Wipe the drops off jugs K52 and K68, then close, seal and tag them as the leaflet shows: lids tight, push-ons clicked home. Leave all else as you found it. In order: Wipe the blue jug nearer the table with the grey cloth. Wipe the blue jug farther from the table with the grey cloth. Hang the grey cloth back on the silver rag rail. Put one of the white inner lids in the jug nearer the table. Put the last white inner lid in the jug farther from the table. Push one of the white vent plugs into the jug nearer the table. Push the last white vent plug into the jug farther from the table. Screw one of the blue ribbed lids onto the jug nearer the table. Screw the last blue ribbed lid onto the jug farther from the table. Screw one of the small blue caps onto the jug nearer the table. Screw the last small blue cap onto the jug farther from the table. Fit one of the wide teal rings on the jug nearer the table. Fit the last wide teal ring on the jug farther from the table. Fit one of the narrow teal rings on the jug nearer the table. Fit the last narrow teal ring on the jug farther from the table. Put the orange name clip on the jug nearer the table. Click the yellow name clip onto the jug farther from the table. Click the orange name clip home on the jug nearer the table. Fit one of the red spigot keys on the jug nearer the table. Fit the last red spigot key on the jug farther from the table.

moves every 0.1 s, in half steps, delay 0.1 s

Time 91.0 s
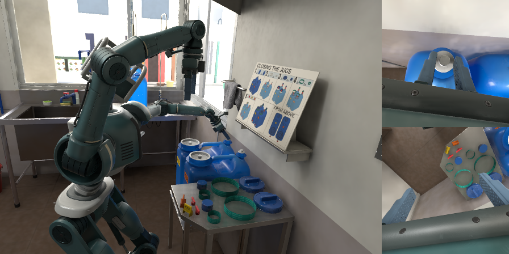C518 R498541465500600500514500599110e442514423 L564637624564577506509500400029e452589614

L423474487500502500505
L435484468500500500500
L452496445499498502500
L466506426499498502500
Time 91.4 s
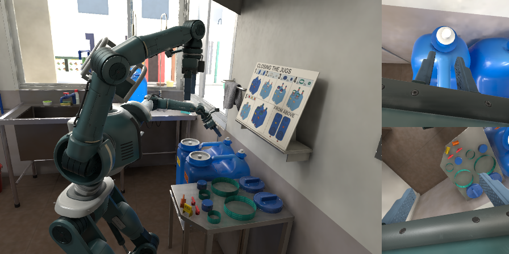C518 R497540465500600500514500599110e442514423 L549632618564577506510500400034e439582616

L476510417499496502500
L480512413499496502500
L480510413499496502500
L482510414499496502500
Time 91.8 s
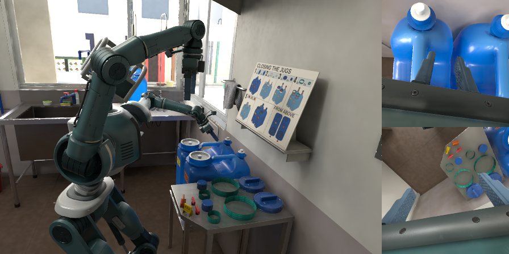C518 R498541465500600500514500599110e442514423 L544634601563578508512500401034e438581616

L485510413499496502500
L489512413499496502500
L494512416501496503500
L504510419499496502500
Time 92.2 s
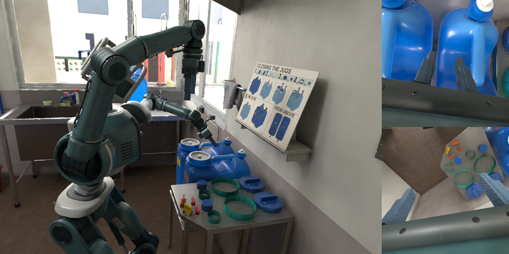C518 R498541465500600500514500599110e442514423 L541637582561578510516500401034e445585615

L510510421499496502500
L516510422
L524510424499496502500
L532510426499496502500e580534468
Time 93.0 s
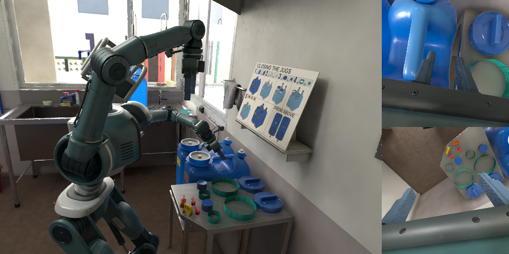C518 R498541465500600500514500599110e442514423 L552641551558580512521500402034e476601601

L559510434499496502500
L561510435
L561510435500496500500
L560512437500496500500
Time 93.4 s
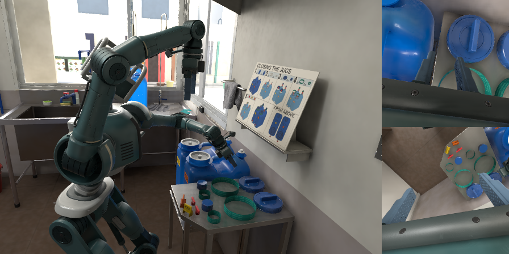C518 R498541465500600500514500599110e442514423 L565644536557581514524500403034e491606587

L560514441499496502500
L552524462
L541534486
L525528500
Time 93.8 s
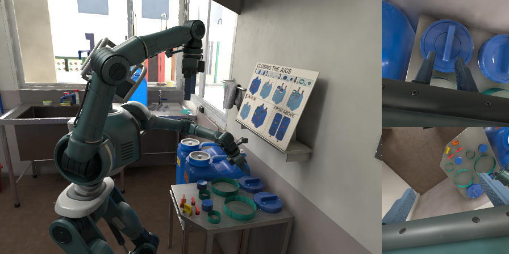C518 R498541465500600500514500599110e442514423 L577648526555582515526500404034e498608575

L510512503501500498500
hold
hold
L512518504
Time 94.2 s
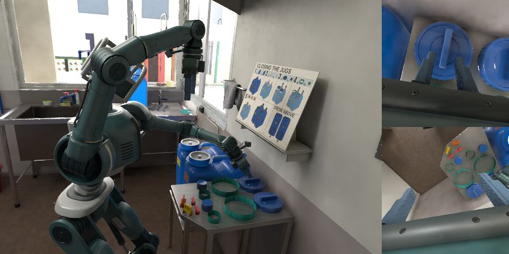C518 R498541465500600500514500599110e442514423 L579650526556581515526500404034e498609574

L524534506
L529540506499500502500
L527532505
L518522505
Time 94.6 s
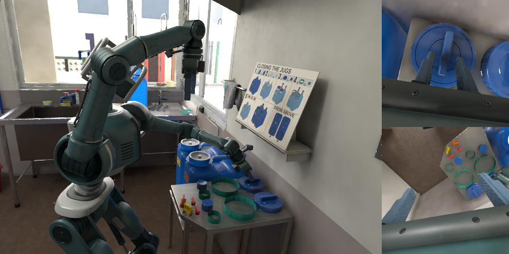C518 R498541465500600500514500599110e442514423 L584657528555582515527500404034e499611571

L508512502500500500466
hold
L502502501
hold
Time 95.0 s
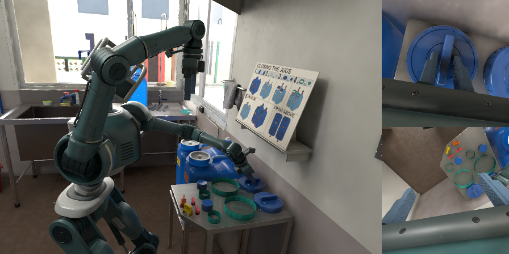C518 R498541465500600500514500599110e442514423 L585659528555582515527500404016e500612570

hold
hold
L500476500
L498452499
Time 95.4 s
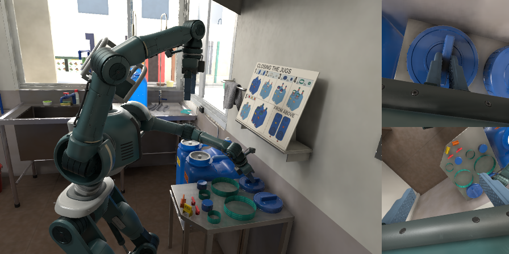C518 R498541465500600500514500599110e442514423 L585659528555582515527500404013e500611570

L492442498
L479448496
L446460487
L409472480500502500500e480490542
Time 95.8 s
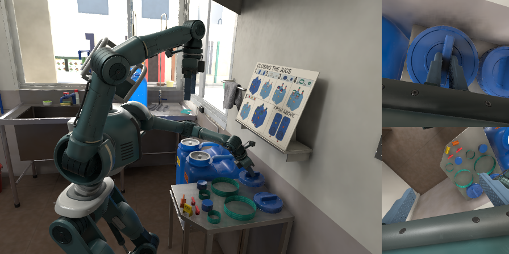C518 R498541465500600500514500599110e443514423 L582648527555582515527500404013e499608574

L388478482500506500500
L382474492500510500500
L380472500499514502500
L379472507499518502500
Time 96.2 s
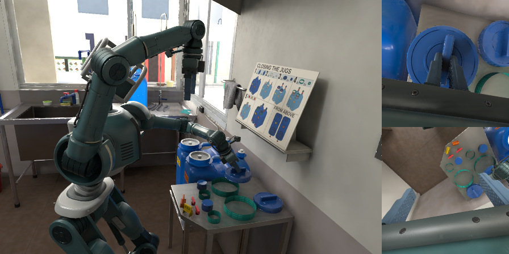C518 R498541465500600500514500599110e443514423 L558642525557581512521500402013e492606586

L385472512501518503500
L397468516502520501500
L415464525500522500500
L432464535499524502500
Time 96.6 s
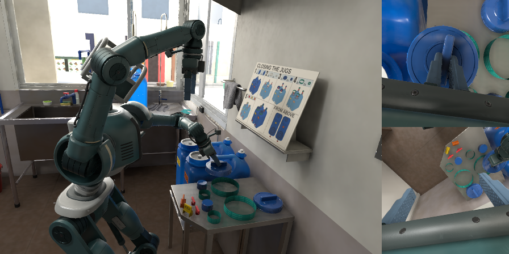C518 R498541465500600500514499599110e443514423 L535635527558581504507500400013e481602598

L450466535499522502500
L462470530500520500500
L480482517
L495494506
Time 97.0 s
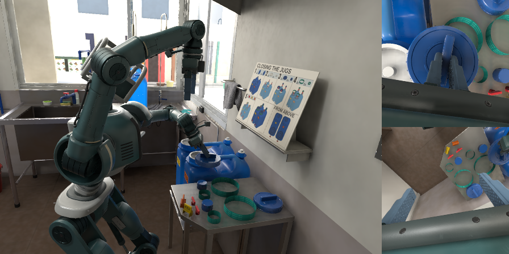C518 R498541465500600500514499599110e443514423 L525628534558581495492500400013e469595607

L500500500
hold
L498500504
L494500524
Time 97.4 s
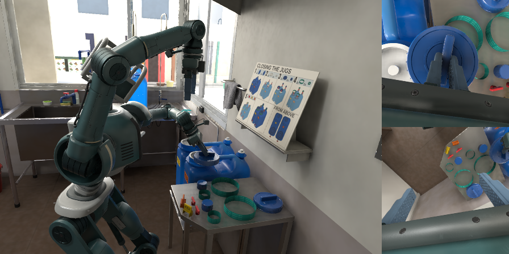C518 R498541465500600500514500599110e443514423 L525628534558581495491500400013e468595607

L488502545
L483504559502502501500
L483504563
L483504563501500503500
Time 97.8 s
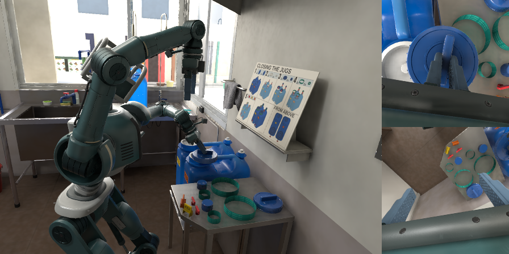C518 R498541465500600500514500599110e443514423 L522629544558582495491500400013e453589613

L481504562
L483504559
L486506549
L491518529
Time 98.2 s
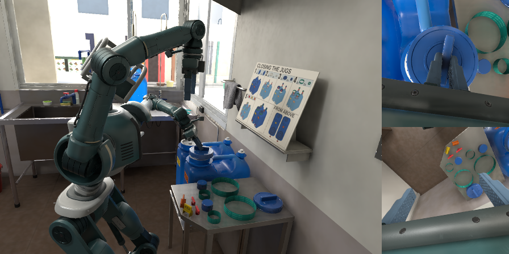C518 R498541465500600500514500599110e443514423 L518629557557582495491500400013e436581616

L497530510
L500536500
L500534500
L500520500
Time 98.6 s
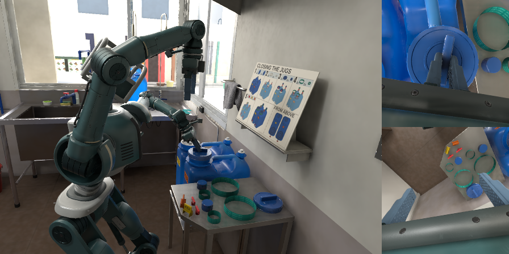C518 R498541465500600500514500599110e443514423 L518636559557582495491500400013e436580616

hold
hold
L500504496502520501500
L500506496502540501500
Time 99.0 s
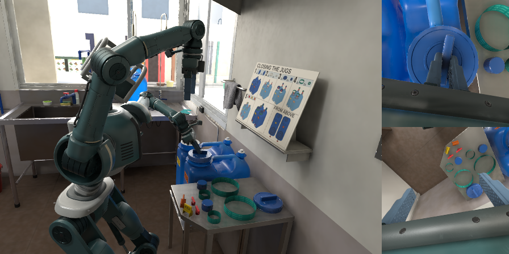C518 R498541465500600500514500599110e443514423 L518637560557582494490500400013e434579616

L498506495501556503500
L499508493501566503500
L499508493501570503500
L497508492501570503500
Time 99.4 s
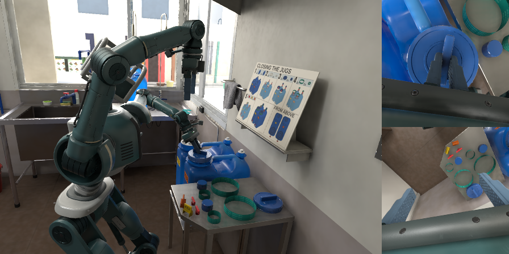C518 R497540465500600500514500599110e443514423 L518637559550582471450500413013e430576615

L497508492501572503500
L497508492504578502500
L497508489504582502500
L497508489504586502500
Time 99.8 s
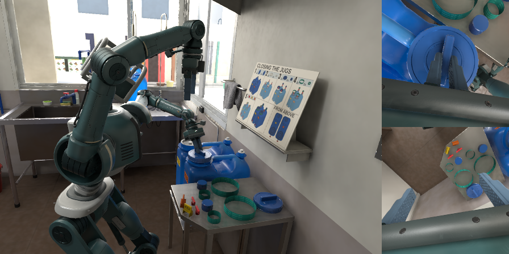C518 R498541465500600500514500599110e443514423 L518637559528582450413500451013e436580616

L495508488501582503500
L495508488501568503500
L495508488502548501515
L497508489502526501500
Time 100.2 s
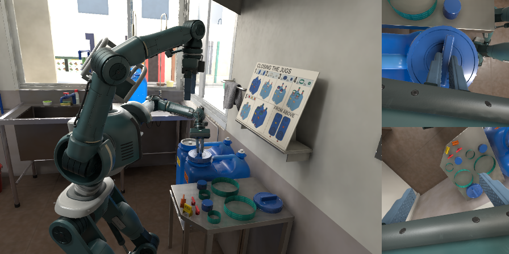C518 R498541465500600500514500599110e442514423 L517637559500582443400500501013e448587615

L497506492502510501500
L497504496
L496496498
L496476498
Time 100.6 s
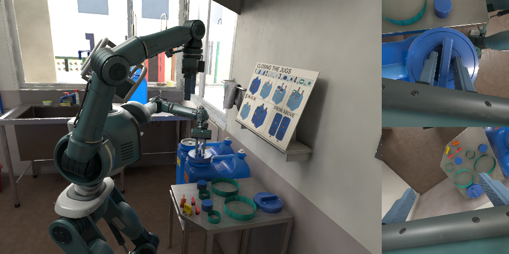C518 R498541465500600500514500599110e442514423 L517637558495582443400500509028e450588614

L501460498502488501500
L506470501509458500500
L510486503513430500500
L509496505516414504500
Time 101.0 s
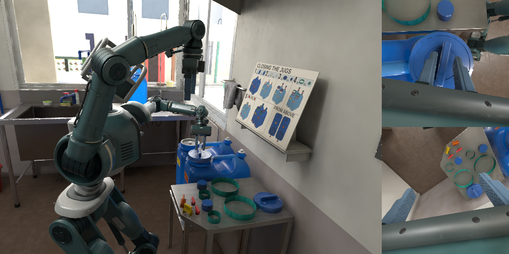C518 R498541465500600500514500599110e443514423 L518632558506585447401500489028e444585615

L508500506517406507500
L506500505516404508500
L503500506512406511500
L501500507510404515500
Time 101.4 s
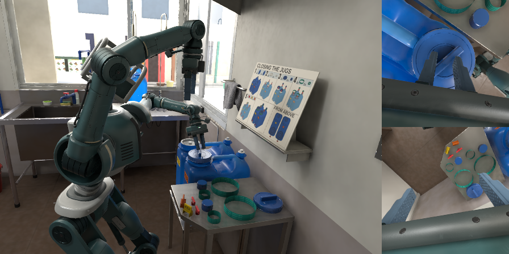C518 R498541465500600500514500599110e443514423 L519632559529591471430500429028e440582615

L501500507510400516500
L499502506506396519500
L495502504501394521500e573538486
L493500501498392521500
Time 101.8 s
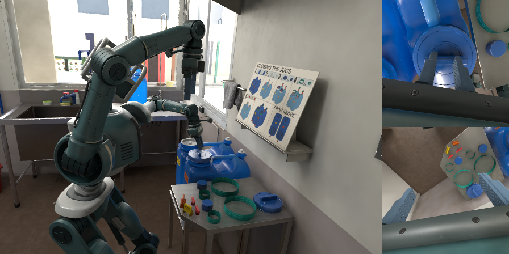C518 R498541465500600500514500599110e442514423 L519632560528596499496500400028e453589613

L492500498494392520500e562524481
L493502496491394518500e547512484
L493500496487394516500e535508485
L492500494484396514500
